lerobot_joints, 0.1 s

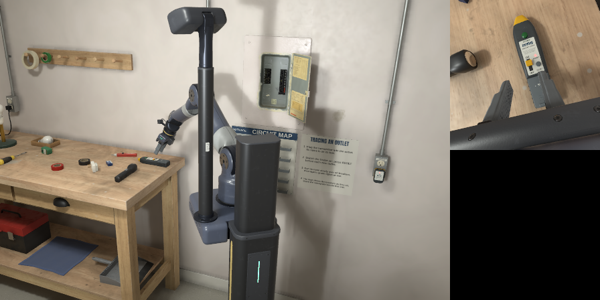R joints -14 62 55 28 43 -54, 702 238 89, 29 40 -87, 78 -62 -2, 40. Torso joints 588. Base. Camera -1291 440 806, 90 -26 -34, -27 -96 2
{"j1.pos": -14.3, "j2.pos": 61.8, "j3.pos": 54.8, "j4.pos": 27.6, "j5.pos": 43.0, "j6.pos": -53.9, "grip.pos": 36, "t1.pos": 587.5, "forward.pos": 0.0, "left.pos": 0.0, "turn_left.pos": 0.0}

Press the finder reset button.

{"j1.pos": -16.5, "j2.pos": 66.6, "j3.pos": 46.3, "j4.pos": 25.6, "j5.pos": 45.3, "j6.pos": -51.8, "grip.pos": 36, "t1.pos": 587.7, "forward.pos": 0.0, "left.pos": 0.0, "turn_left.pos": 0.0}
